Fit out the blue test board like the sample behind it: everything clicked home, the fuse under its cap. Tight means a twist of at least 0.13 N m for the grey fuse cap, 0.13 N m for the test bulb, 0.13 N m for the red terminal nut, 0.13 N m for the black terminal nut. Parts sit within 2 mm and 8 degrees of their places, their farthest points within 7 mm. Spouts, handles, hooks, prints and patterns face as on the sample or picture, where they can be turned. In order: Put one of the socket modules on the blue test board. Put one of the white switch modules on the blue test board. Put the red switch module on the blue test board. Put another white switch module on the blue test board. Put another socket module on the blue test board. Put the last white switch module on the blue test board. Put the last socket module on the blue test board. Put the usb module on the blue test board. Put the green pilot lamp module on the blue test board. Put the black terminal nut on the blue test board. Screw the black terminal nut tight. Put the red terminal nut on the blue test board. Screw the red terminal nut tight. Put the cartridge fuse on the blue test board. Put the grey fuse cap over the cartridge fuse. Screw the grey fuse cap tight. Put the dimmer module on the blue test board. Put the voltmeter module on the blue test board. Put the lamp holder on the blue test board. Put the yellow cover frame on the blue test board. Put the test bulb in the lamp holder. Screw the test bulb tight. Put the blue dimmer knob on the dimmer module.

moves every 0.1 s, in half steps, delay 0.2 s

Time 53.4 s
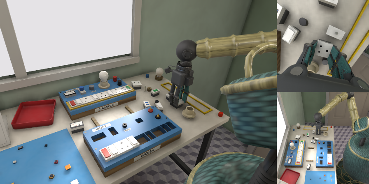C531 R551618433500600500580500560044e666540405

R488454479500486500500
R474448460500474500500
R462448439500462500500
R453454425498452499500e469486503
R447460416500446500500e460488508
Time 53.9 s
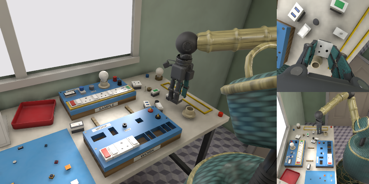C531 R547608427500600500571500570044e665538403

R445468412498444499500e454488509
R444472409497442500500e450488509
R443476408497440500500e446488511
R443482408499440502500e439490513
R441486407500440500500e434492514
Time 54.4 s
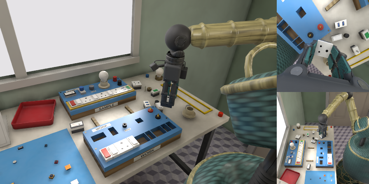C531 R532598404501600500527500596044e654534404

R441492407498440499500
R443496408497440500500
R445504412497442500500
R450512418497446500500e422502516
R457524433499456502500e431508518
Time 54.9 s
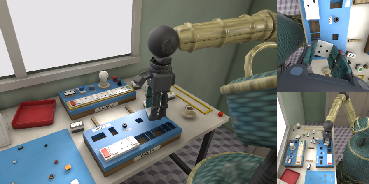C531 R517595379501600501471500596044e635531406

R467532453499468502500
R484534474499484502500
R494528491500494500500
R500518500
R500510500
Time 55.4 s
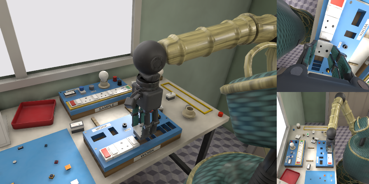C531 R508602365500600501444500583044e620531409

R500504500
hold
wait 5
R500504500
R500508500
R499510502497500500500
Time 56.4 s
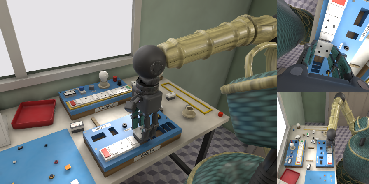C531 R508604365500600501444500583044e619532410

R500510500
R500510500500500500500
R500510500
R500512500
R500516500
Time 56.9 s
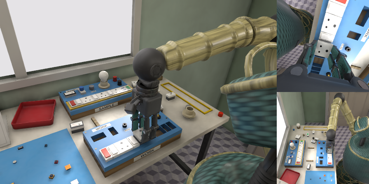C531 R508607366500600500444500583044e619532410

R500518500e496508509
R500518500
R500520500
R500526500
R500534500
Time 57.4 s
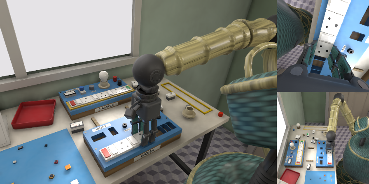C531 R508611366500600500444500583044e618533412

R500540500
hold
R500536500
R500524500
R500510500
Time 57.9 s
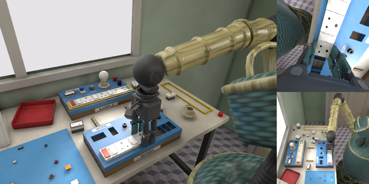C531 R508611366500600500444500583044e618533412

R500502500
R500496500
Re498502506
hold
hold
